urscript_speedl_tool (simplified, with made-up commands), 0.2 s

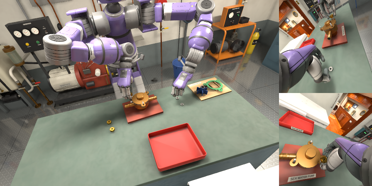R -110 493 558, 1 100 1, -22 2 -98, 28, tips 16 25 124, 24 69 126, 6 68 125, -10 42 60. L 156 567 603, 0 100 0, 69 0 72, 15, tips 17 -26 107, 17 -68 108, 6 -43 74, -10 -40 66. Base. Camera 607, -8 66 75, 99 12 0

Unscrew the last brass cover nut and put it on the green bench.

right: speedl(in_tool([0.002, 0.002, -0.001, -0.03, 0.03, 2.07]), a=5)
right: rq_move(179)
right: set_thumb([-0.006, 0.001, 0.000])
right: set_index([-0.005, 0.000, 0.000])
right: set_middle([0.000, 0.000, 0.000])
right: set_ring([0.000, -0.005, 0.022])
left: speedl(in_tool([0.000, 0.000, 0.000, 0.00, 0.00, 0.00]), a=5)
left: rq_move(215)
left: set_thumb([0.000, 0.000, 0.000])
left: set_index([0.000, 0.000, 0.000])
left: set_middle([0.000, 0.000, 0.000])
left: set_ring([0.000, 0.000, 0.000])
set_base([0.000, 0.000, 0.00])
